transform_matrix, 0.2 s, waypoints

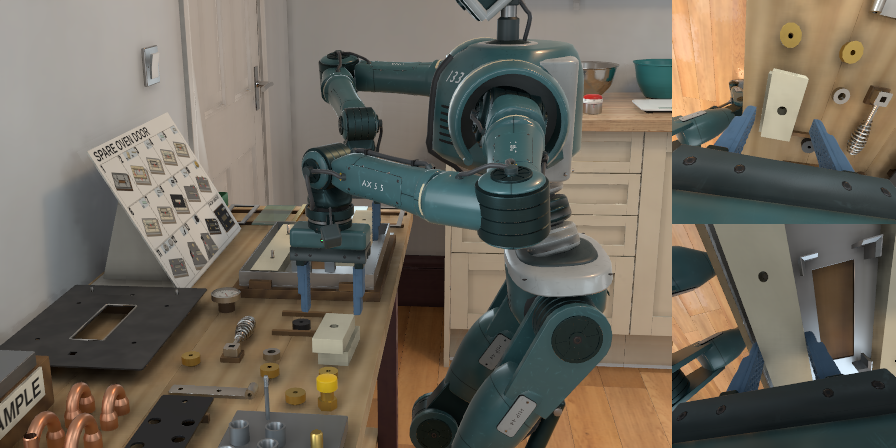R 292 -42 72, 1 0 -100, 100 -8 1, 50. L 316 344 79, 0 -1 -100, 99 -13 1, 67. Base. Camera 213 1561 558, 7 -96 -28, -100 -7 -2
right matrix: 0.077 0.997 0.008 0.292 0.997 -0.077 0.000 -0.042 0.001 0.008 -1.000 0.072; gripper: 0.050
left matrix: 0.130 0.991 0.005 0.316 0.991 -0.130 -0.010 0.344 -0.009 0.006 -1.000 0.079; gripper: 0.067
base: 0.000 0.000 0.000

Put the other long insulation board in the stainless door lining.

right matrix: 0.078 0.997 0.008 0.292 0.997 -0.078 0.000 -0.042 0.001 0.008 -1.000 0.067; gripper: 0.040
